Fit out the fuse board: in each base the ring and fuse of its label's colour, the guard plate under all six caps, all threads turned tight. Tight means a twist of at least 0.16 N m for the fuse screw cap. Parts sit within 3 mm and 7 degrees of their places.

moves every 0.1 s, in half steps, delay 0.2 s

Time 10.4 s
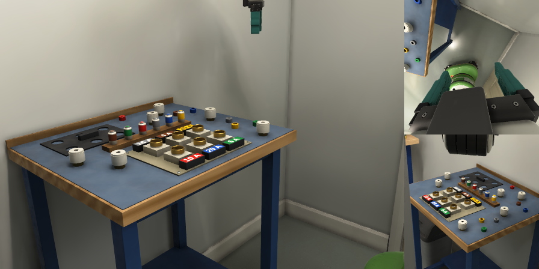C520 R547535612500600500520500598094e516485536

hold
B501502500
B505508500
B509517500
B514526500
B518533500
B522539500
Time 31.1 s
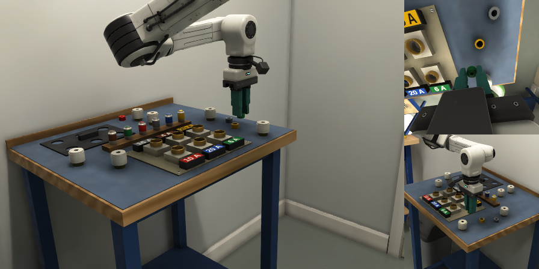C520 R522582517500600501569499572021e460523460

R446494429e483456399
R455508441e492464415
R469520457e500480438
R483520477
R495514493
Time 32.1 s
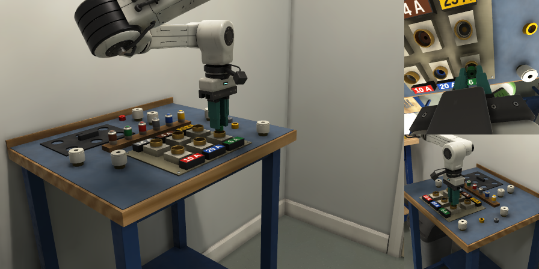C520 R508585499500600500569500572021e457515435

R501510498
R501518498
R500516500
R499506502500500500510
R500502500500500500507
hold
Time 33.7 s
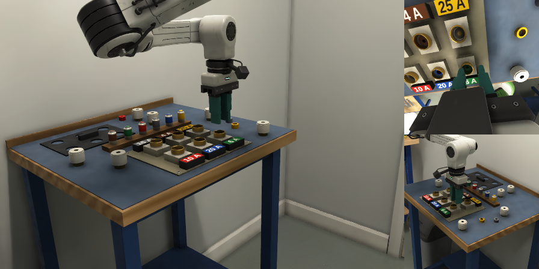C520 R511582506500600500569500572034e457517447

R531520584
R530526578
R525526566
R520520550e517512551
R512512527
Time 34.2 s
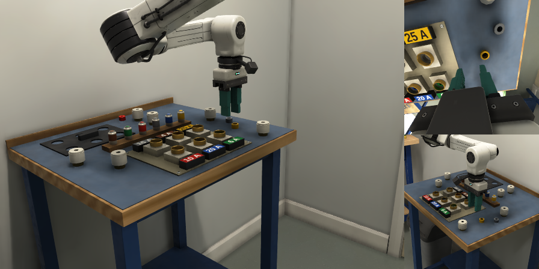C520 R519585526500600500569500572034e461523466

hold
hold
R500498500
R500502500
R499516502
R500532500
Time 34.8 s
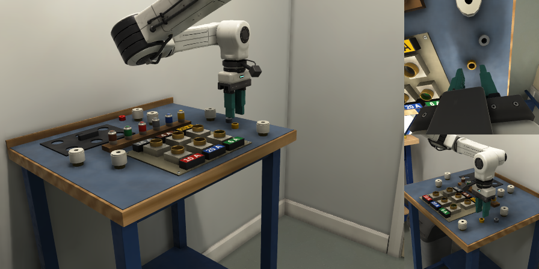C520 R521588533500600500569500572034e464525473

R500536500
R498530499
R500516500
hold
hold
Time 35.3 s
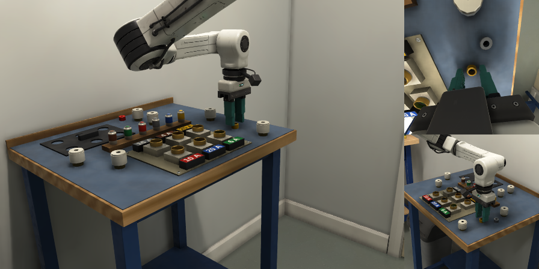C520 R521595533500600500569500572034e466528472

R500500500500500500481
hold
hold
hold
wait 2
R499494497
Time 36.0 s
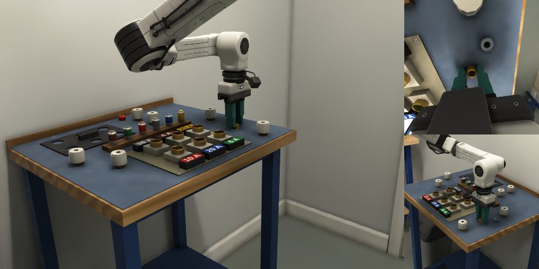C520 R521595533500600500569500572022e466528472

R487474490500500500493
R470452479e473466474
R446450461
R427460446
R418472438
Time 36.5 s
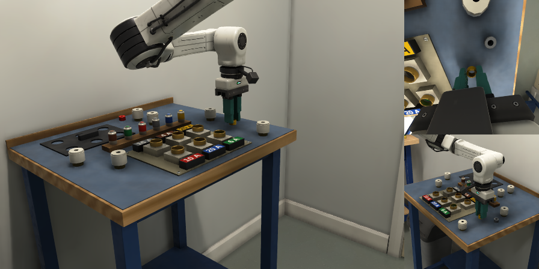C520 R518590531500600500569500572021e463525469

R418482438
R428492444e486462414
R442498456
R468504475
R489508491
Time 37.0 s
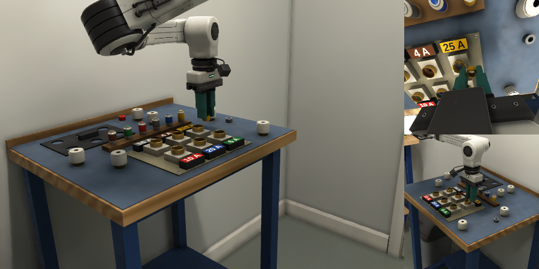C520 R498584516500600500569500573021e456515445

R500508500
R500506500
R500504500
hold
hold
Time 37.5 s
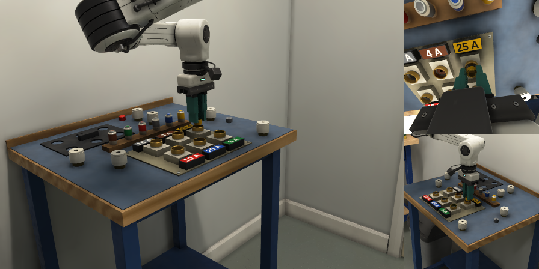C520 R494585513500600500569500572021e456513440

hold
R502510501
R501518503
R499516502
R500506500500500500510
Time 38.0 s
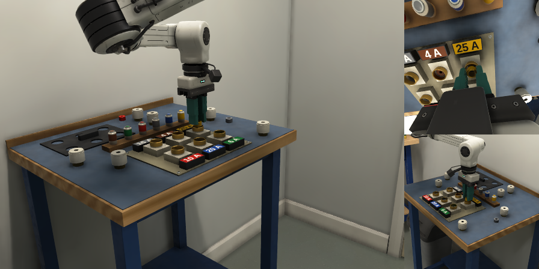C520 R494587513500600500569500573021e456514440

R500502500500500500507
hold
hold
hold
hold
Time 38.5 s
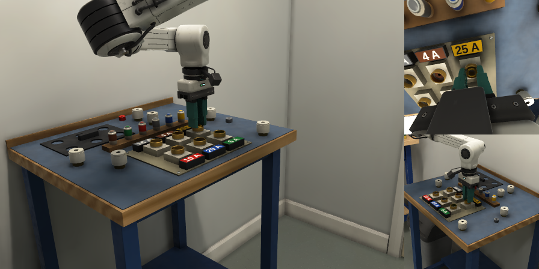C520 R494589513500600500569500572028e457515441

R503496502
R510482515
R520470530500500500506
R537478553
R550494574e506516597
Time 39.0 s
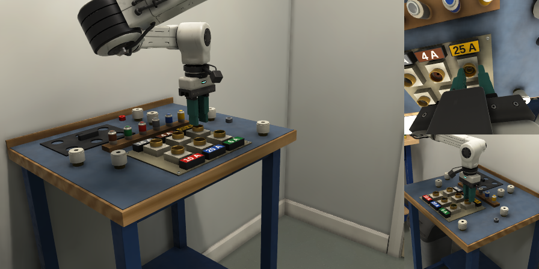C520 R495586515500600500569500573028e457515442

R556504584e513520608
R556506584e520520605
R556510581e527520600
R554512580
R546510569
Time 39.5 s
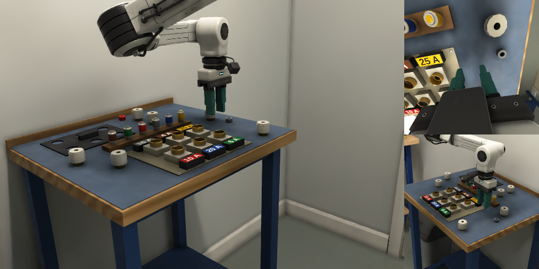C520 R509586535500600500569500572034e459519466

R536508554
R520504530
R509502509
hold
hold
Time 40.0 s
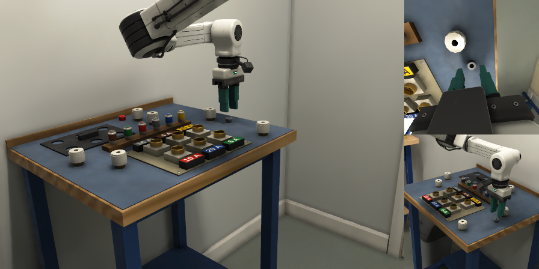C520 R518588548500600499569500573034e467523484

R500518500
R500534500
R498536499e506510497
R498528499500500500481
R500516500
hold
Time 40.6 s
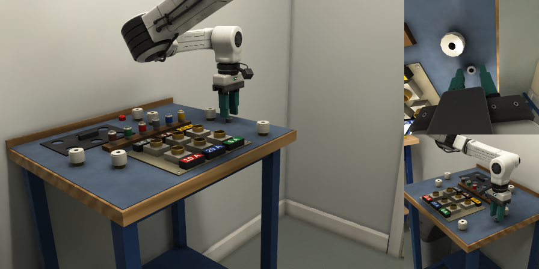C520 R518594548500600500569500572034e468525483

R500500500
hold
hold
R497496496
R488474484500500500493
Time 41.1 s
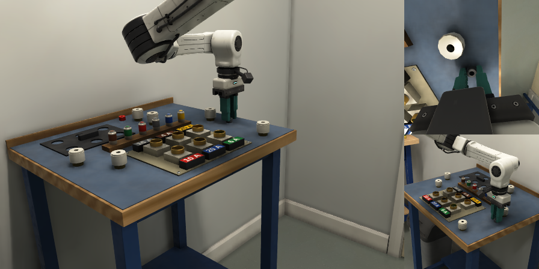C520 R518595549500600500569500572021e468525483

R475450468
R452444441e458466435
R434452417500500500504e452462405
R424466403e459464381
R422474397e471466372
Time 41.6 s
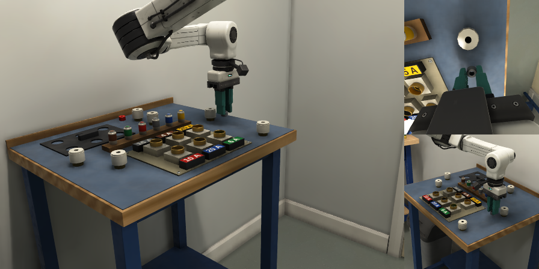C520 R512587542500600500569500572021e463521475

R419482395e481464366
R419488395e491460364
R419494395e504458365
R420498396e516458369
R419502398
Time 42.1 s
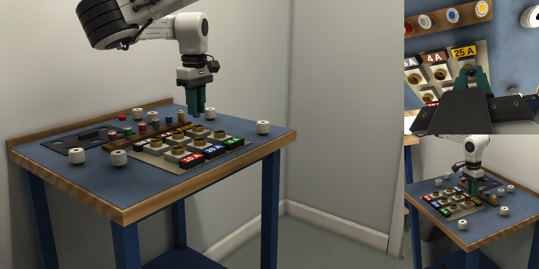C520 R491581515500600501569499572021e455511441

R424506403
R436512418
R453516440
R476516469
R491512491
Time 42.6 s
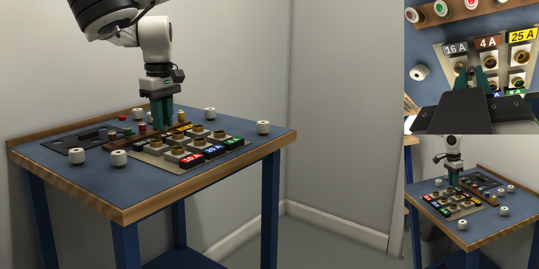C520 R471582489500600500569499572021e462503410

R499510502
R501508503
hold
hold
hold
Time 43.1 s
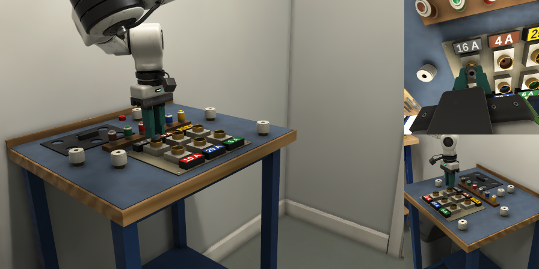C520 R468585485500600500569500572021e464503406

R501508498e497498505
R501516498
R501514498
R500508500500500500510
R500504500500500500507
hold
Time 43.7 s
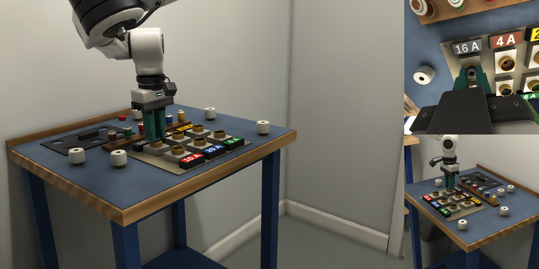C520 R468588485500600500569500572021e464504407

hold
R500498500
hold
hold
hold
hold
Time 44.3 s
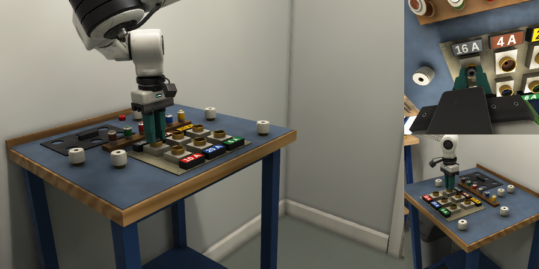C520 R468589485500600500569500572022e464504407

hold
R499496502
R493478517
R485462535499500502506
R468462565501500503500
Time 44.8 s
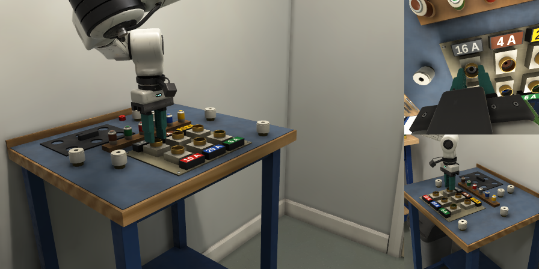C520 R468588486500600500569500572028e464504407

R457472590504500505500
R451486605506500506500e465500588
R449496609506500506500
R446502610506500506500
R448506610504500505500
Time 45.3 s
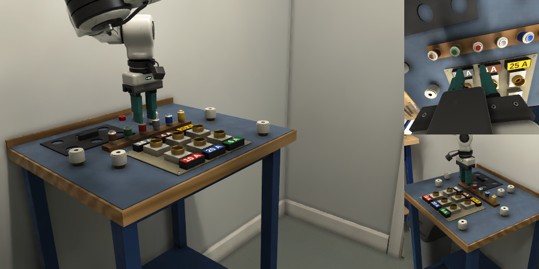C520 R458581507497600503569500572034e456502422

R449510609506500506500e488508601
R449512609506500506500
R446512610505500507500
R447516608505500507500
R449518604506500506500e514508599
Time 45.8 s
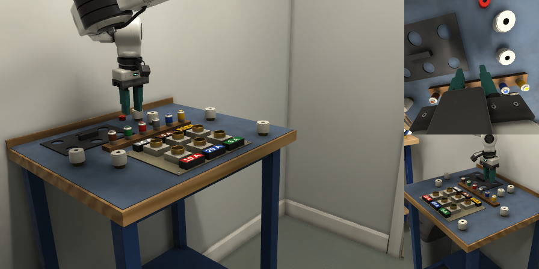C520 R444583536493600507569500572034e452505449

R452518599506500506500e518504599
R458514584
R469512560
R482506531
R494502510
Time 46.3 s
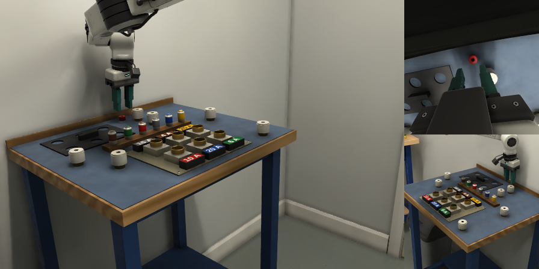C520 R432587561490599510569500573034e457507476

hold
hold
R498518499
R498536499
R500540500
R500528500502500501481
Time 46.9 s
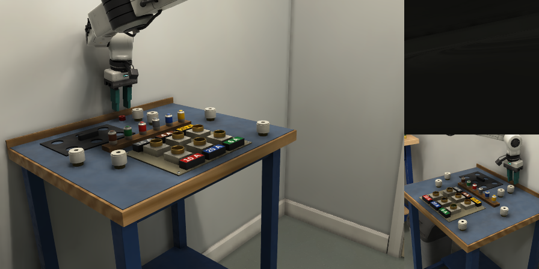C520 R431589564489599511569500572034e459508481

R501516498
hold
R500498500
hold
hold
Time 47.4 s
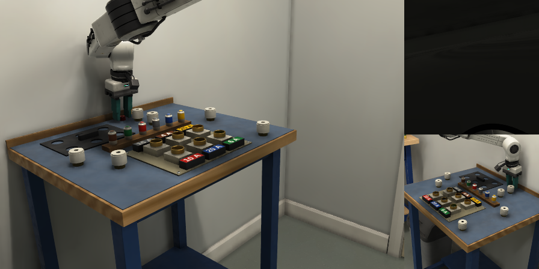C520 R431596564489599511569499573029e460512482

R501494498
R508472486500500500493
R518448469e473470450
R535442437e465466419
R552450410
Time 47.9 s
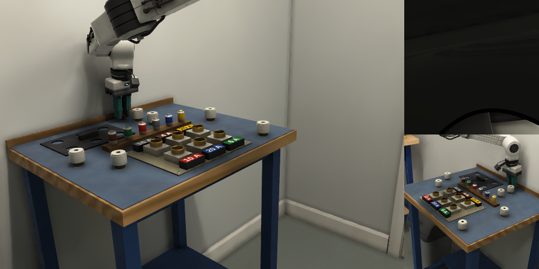C520 R431593563489599511569500572021e459511480

R561462394498500499500
R564470389e486484385
R566482386e496486388
R566486386e503486387
R566490386
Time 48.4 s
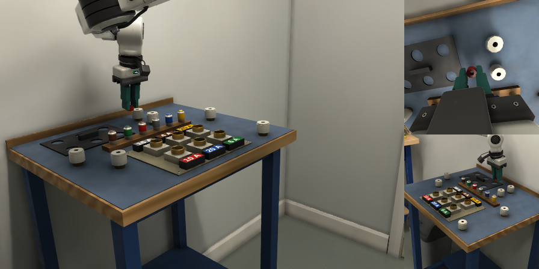C520 R444581540488599511569500572021e452505453

R566494386
R566498386e526492391
R566502386e533488392
R566504386e540488394
R566506386e550490393
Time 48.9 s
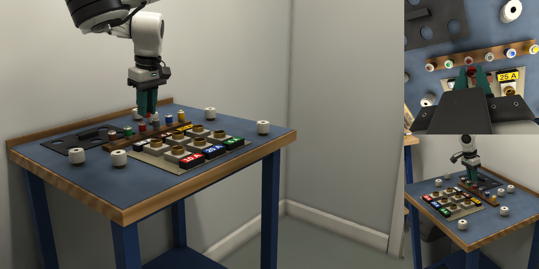C520 R461579510488599511569500572021e456502424

R565508387e558488395
R562512393e563484400
R550516414e556488424
R538520436e545492445
R519518465
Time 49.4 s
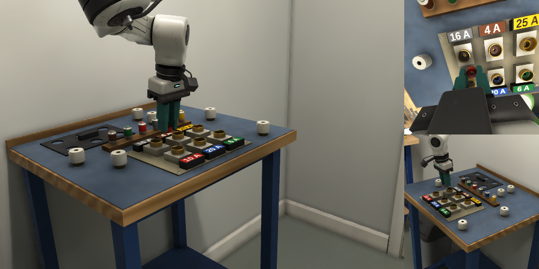C520 R479581478488599511569500572021e473498392

R507512488
R500510500
R499508502
hold
hold
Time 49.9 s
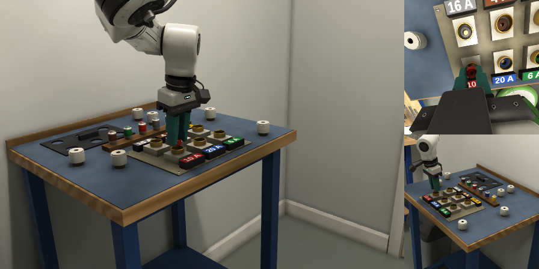C520 R482585471489599511569500572021e476499388

hold
R503508499
R504516500
R503514499
R500506500500500500510
R500502500500500500507
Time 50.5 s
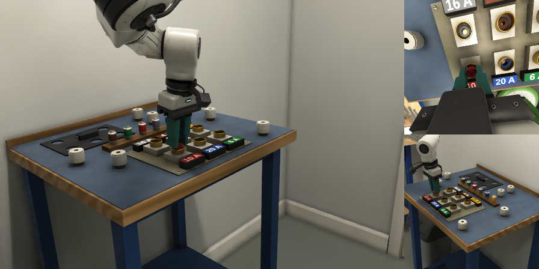C520 R483588472489599511569500572021e476501389

hold
hold
R496496503
R480482519
R460468539500500500505
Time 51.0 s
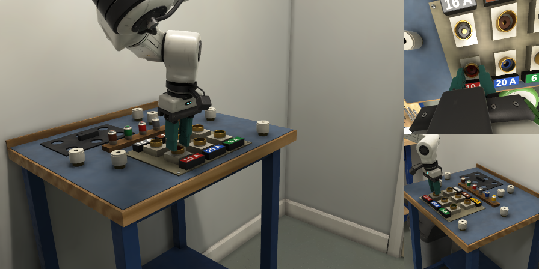C520 R483588471489599511569500572031e476501389

R440472558497500496500
R425482568494500494500e440490574
R419490576493500492500e441494586
R420494579493500492500e447498587
R420500579492500493500e454504587
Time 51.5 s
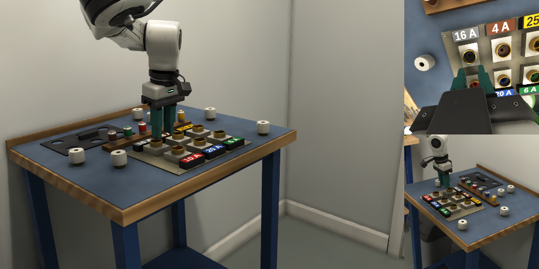C520 R471583483491599509569500572028e467499400

R421502575494500494500e462506589
R431502567494500494500
R446502552494500494500
R470502529496500495500
hold
